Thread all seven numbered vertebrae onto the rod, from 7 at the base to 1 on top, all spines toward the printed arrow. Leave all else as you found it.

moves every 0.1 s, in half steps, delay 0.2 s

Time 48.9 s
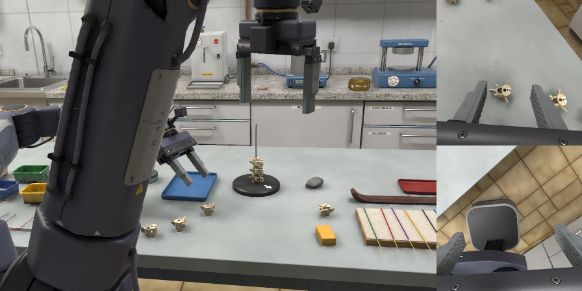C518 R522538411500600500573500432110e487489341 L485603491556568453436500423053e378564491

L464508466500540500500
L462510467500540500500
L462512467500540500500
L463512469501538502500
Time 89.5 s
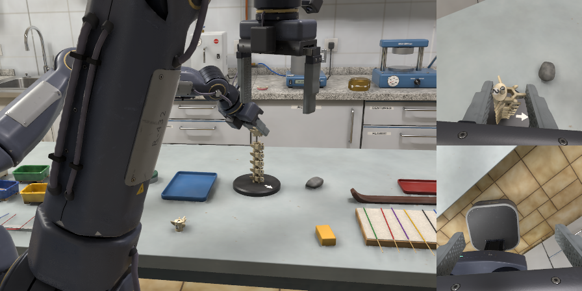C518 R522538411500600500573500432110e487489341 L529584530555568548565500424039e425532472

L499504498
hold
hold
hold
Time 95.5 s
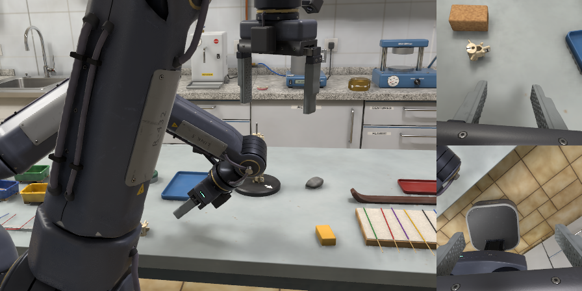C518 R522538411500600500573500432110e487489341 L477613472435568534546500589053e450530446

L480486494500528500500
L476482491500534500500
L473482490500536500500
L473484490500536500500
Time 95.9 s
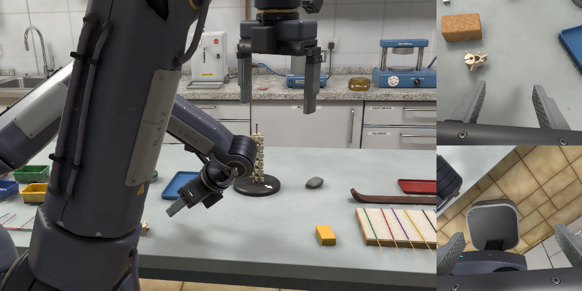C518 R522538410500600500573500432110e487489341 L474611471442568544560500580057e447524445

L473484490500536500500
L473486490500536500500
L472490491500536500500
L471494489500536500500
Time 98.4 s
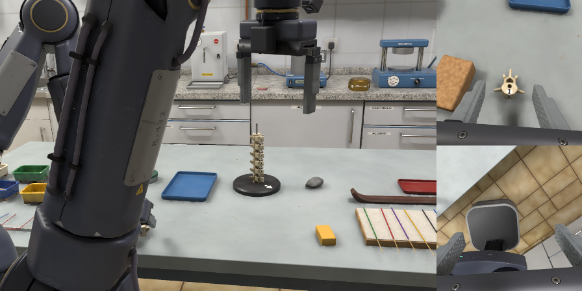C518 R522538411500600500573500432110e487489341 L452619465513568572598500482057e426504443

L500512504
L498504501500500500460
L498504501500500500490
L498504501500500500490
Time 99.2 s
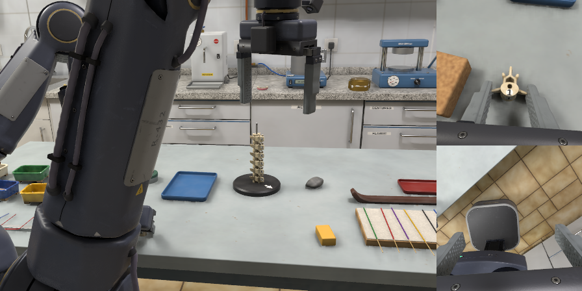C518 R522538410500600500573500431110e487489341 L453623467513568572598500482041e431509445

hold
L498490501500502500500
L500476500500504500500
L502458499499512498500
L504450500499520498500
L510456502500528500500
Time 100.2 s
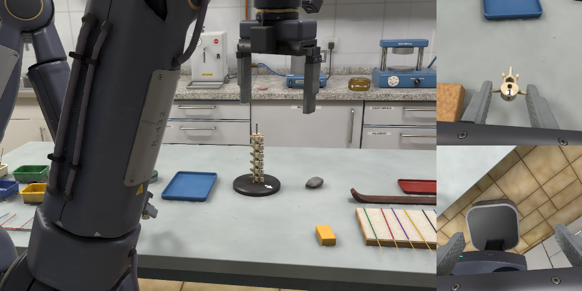C518 R522538411500600500573500431110e487489341 L456611468531568566591500458041e415499444

L531490505502538499500
L534496506501538497500
L534500506499538498500
L531506505500540500500
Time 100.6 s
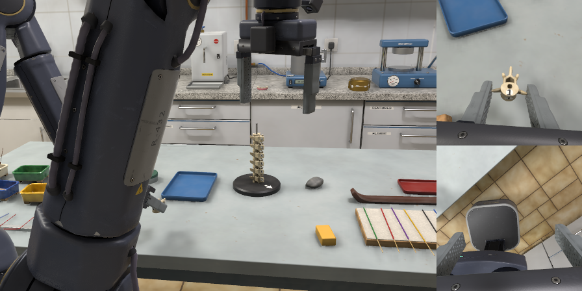C518 R522538411500600500573500432110e487489341 L463609469548568556576500435041e405497446

L531510505500538500500
L529516504500538500500
L526518503499538498500
L518526500499536498500
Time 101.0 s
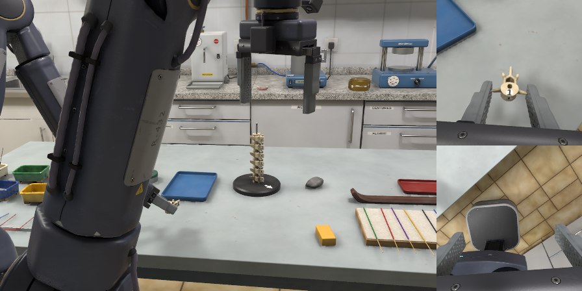C518 R522538411500600500573500432110e487489341 L470611471561568540554500416041e401500452

L512534501500532500500
L506532499500520500500
L504524498499512498500
L501512497
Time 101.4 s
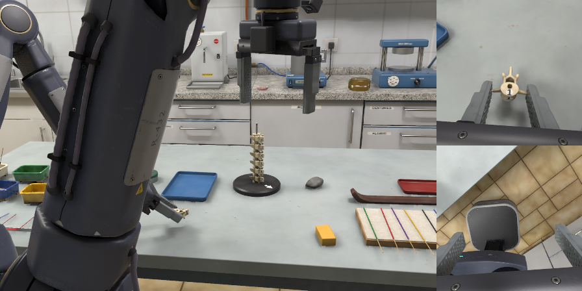C518 R522538411500600500573500432110e487489341 L474617472569568524532500405041e397507463

L499504498
hold
hold
L497502499
L497504499
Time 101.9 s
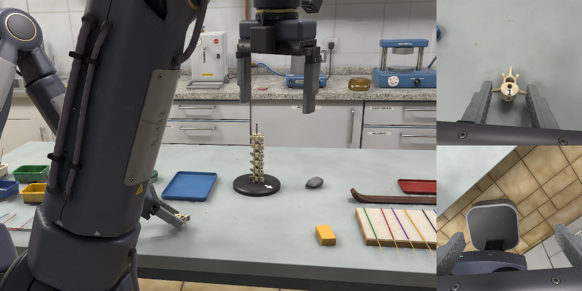C518 R522538411500600500573500432110e487489341 L474620471570568521529499404041e396511467

L499508498
L499510498
L498510496
L496506497502500499516
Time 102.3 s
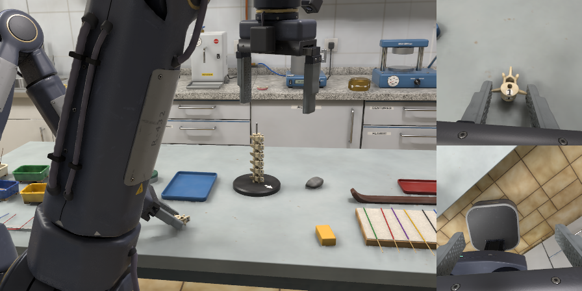C518 R522538411500600500573500432110e487489341 L474621471570568521529499404041e396512468

hold
L499500498
hold
hold
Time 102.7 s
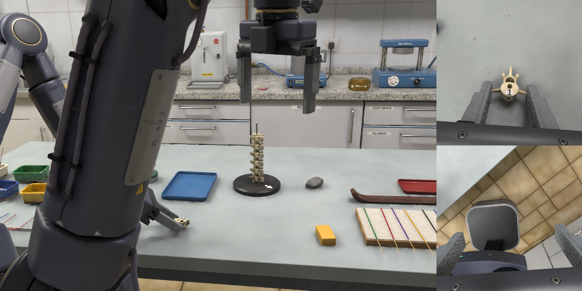C518 R522538411500600500573500432110e487489341 L474622471571568521529500404042e397513469

hold
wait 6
L496486497500498500496
L494472496500496500500
L491462495500488500500
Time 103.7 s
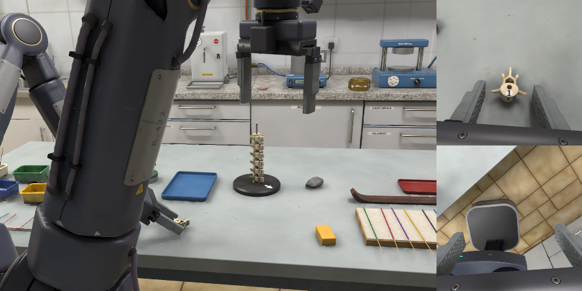C518 R522538411500600500573500432110e487489341 L474622471570568521529500404057e398514469

L491462495500480500500
L495472498500472500500e531464453
L496484500501466502500
L496488500501462502500
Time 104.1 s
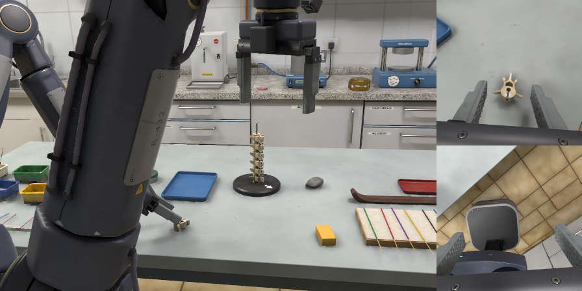C518 R522538411500600500573500431110e487489341 L472615471568568529540500408053e397507463

L496488500500460500500
L497488499500460500500
L499488498500460500500
L501490497500462500500
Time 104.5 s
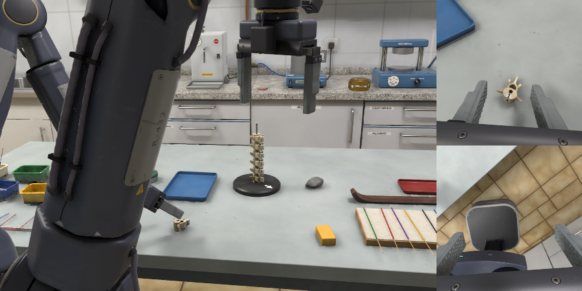C518 R522538411500600500573500432110e487489341 L472613471557568546563500422053e406502454

L501492497501462502500
L502492499501462502500
L505494497500460500500
L506496499500460500500
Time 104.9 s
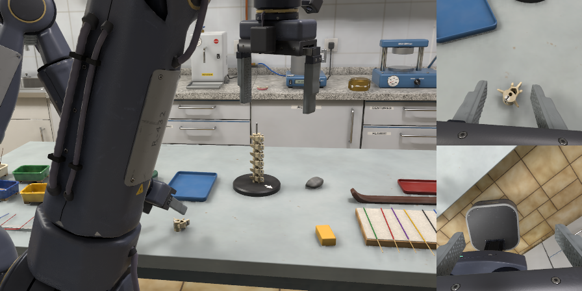C518 R522538411500600500573500432110e487489341 L472611471542568560582500443053e415500446

L505498497500462500500
L505500497500460500500
L505502497500460500500
L505504497500462500500
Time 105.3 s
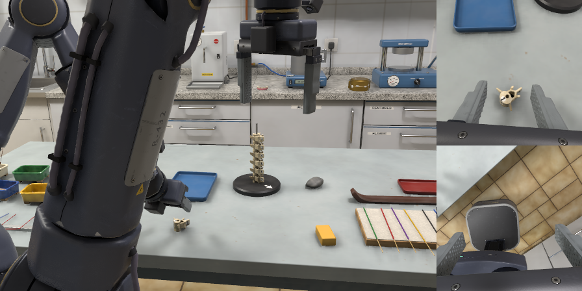C518 R522538411500600500573500432110e487489341 L474610471523568570595500469053e423501441

L505506497500462500500
L505506496500462500500
L503506496500462500500
L504506498500464500500
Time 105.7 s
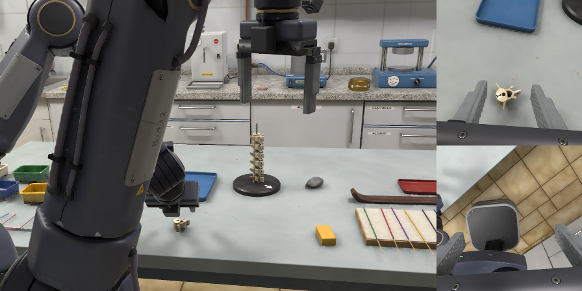C518 R522538411500600500573500432110e487489341 L475611470502568573600500498053e431505438

L504506498500466500500
L501504497500474500500
L501502497500482500500
hold
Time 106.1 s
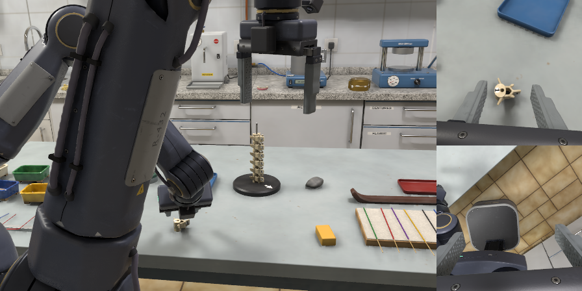C518 R522538411500600500573500432110e487489341 L477613470483569571597500523053e438510437

hold
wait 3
L496498502
hold
hold
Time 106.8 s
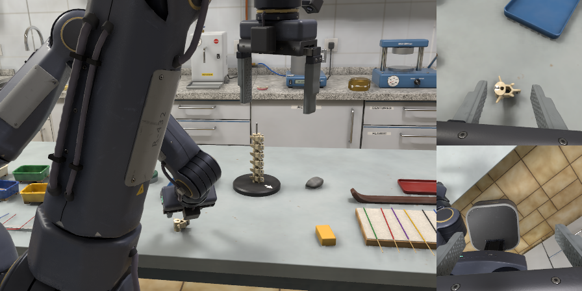C518 R522538410500600500573500432110e487489341 L477613469479568570596500528053e440512437

hold
L497508504
L494520507
L492534512
L492542517502500499460
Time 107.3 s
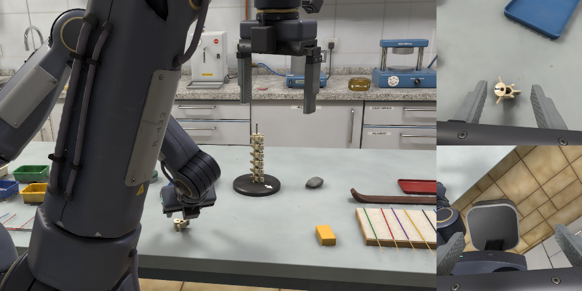C518 R522538410500600500573500432110e487489341 L476614470479568570596500528053e440512438

L492536515502500499460
L493522510500500500460
L497510504
L498504501
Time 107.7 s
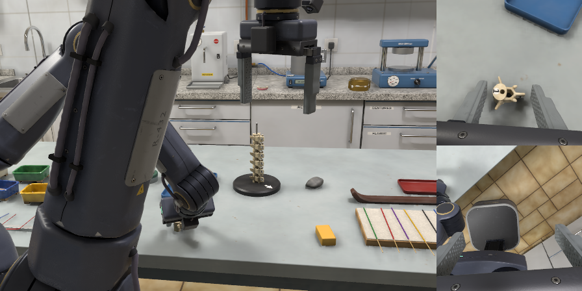C518 R522538411500600500573500432110e487489341 L475622473479568570596500529053e444517439

L497500499500500500460
L497500499500500500490
L497500499500500500490
L497500499500500500490
hold
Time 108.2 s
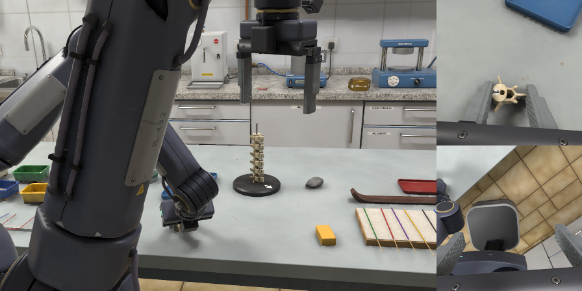C518 R522538411500600500573500432110e487489341 L475623474479568570596500529039e445518440

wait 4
L498486501
L501470502499502498500
L506446508499508498500
L515432517500516500500
L526430532500524500500
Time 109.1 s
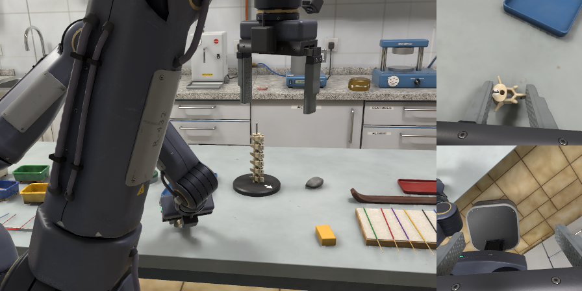C518 R522538411500600500573500432110e487489341 L475619474480568570596500527039e443516440

L533438542500530500500
L539442550502536499500
L544444552502538499500
L545448554502536499500
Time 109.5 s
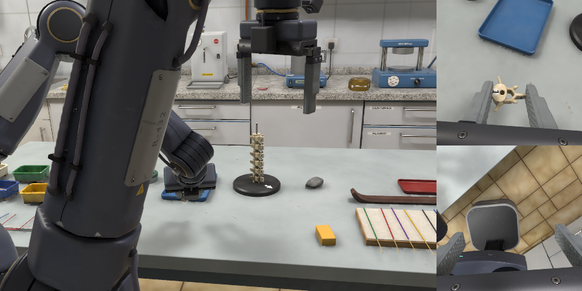C518 R522538411500600500573500432110e487489341 L482605481493569573600500509039e433508441

L545452554500536500500
L545454554500538500500
L547452553499538498500
L548452555499538498500
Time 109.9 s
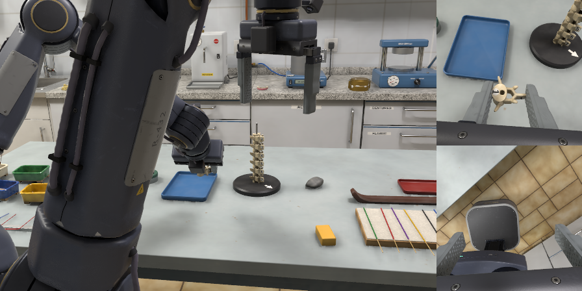C518 R522538411500600500573500431110e487489341 L492595493513568572598501482039e425505445

L547454553500536500500
L547456553502536499500
L547456553501536497500
L548456555499538498500
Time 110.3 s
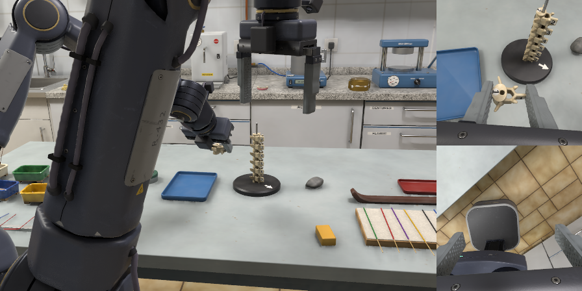C518 R522538411500600500573500432110e487489341 L502585505532569565590501456039e418504450

L548456555500538500500
L547460553502534499500
L546464547502530499500
L537474536500520500500
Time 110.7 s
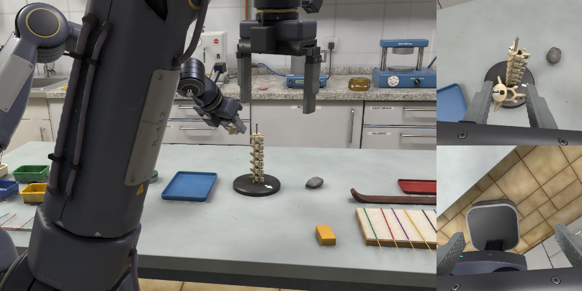C518 R522538411500600500573500432110e487489341 L513576517548569554575500433039e414509459

L524484524500512500500
L511494510
hold
L499498498
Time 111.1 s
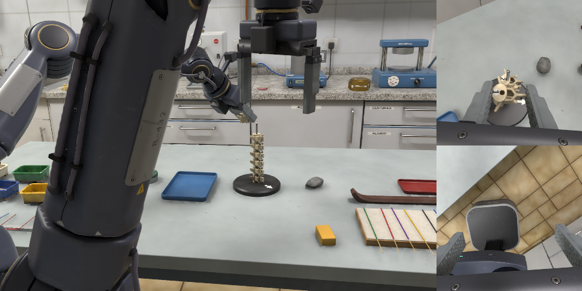C518 R522538411500600500573500432110e487489341 L520571524555569548565500424039e416518467

hold
L500498500
L512498508
L527498516
L533502520502500499500
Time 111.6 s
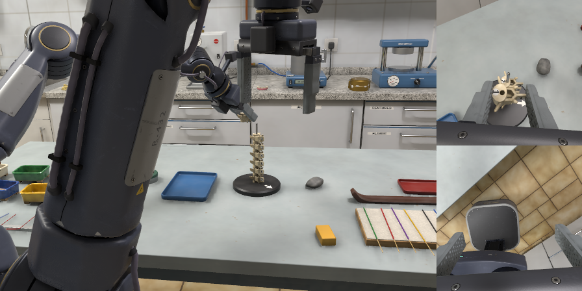C518 R522538411500600500573500432110e487489341 L520571524555568548565500424039e416519467

L533502520
L525502515
L515504508
L506506504
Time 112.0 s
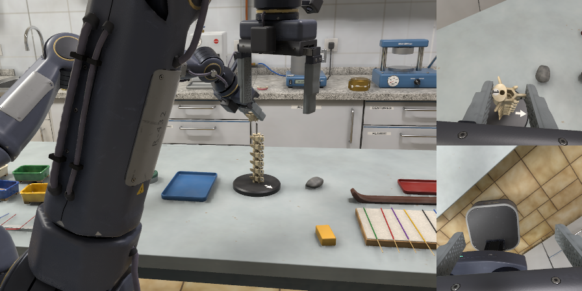C518 R522538411500600500573500431110e487489341 L527572528555568548565500424039e423525469

L500508500
L497508499
L497508499
L497510499
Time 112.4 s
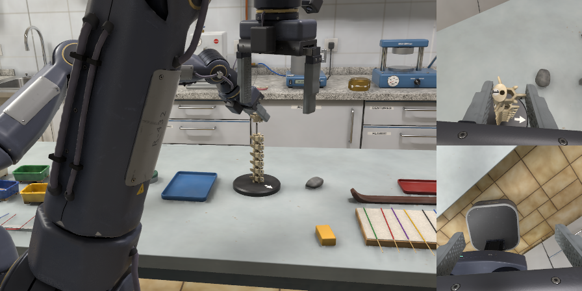C518 R522538411500600500573500432110e487489341 L529573530555568548565501424039e425528469

L497512499
hold
hold
hold
